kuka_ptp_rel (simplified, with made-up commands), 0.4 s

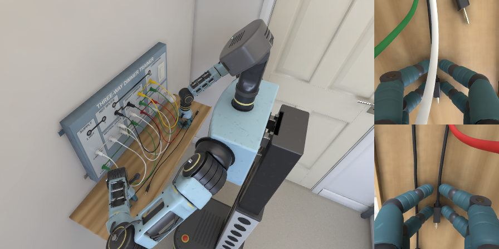R joints 62 65 -104 105 66 -55 42, 376 -296 16, 0 3 -100, 99 11 1, 7, tips 19 -12 131, 19 11 131, -19 14 132, -19 -12 131. L joints 37 55 -71 102 57 -70 33, 393 246 16, -1 -3 -100, -97 23 0, 7, tips 19 10 131, 19 -13 131, -19 -13 131, -19 13 131. Torso joints 799. Base. Camera 2 545 1016, 26 -62 -74, -90 -43 5

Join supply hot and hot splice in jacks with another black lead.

R: GRIP(0.0)
R: SET_thumb({thumb_x 0.0, thumb_y 4.8, thumb_z 0.0})
R: SET_index({index_x 0.0, index_y -5.0, index_z 0.2})
R: SET_middle({middle_x 0.0, middle_y 1.9, middle_z -0.7})
R: SET_ring({ring_x 0.0, ring_y -3.0, ring_z -0.5})
L: PTP_REL {A1 0.01, A2 -0.03, A3 0.00, A4 -0.05, A5 0.02, A6 -0.01, A7 -0.03}
L: GRIP(0.0)
L: SET_thumb({thumb_x 0.0, thumb_y -6.0, thumb_z 0.1})
L: SET_index({index_x 0.0, index_y 4.3, index_z 0.0})
L: SET_middle({middle_x 0.0, middle_y -2.5, middle_z 0.3})
L: SET_ring({ring_x 0.0, ring_y 2.5, ring_z 0.3})
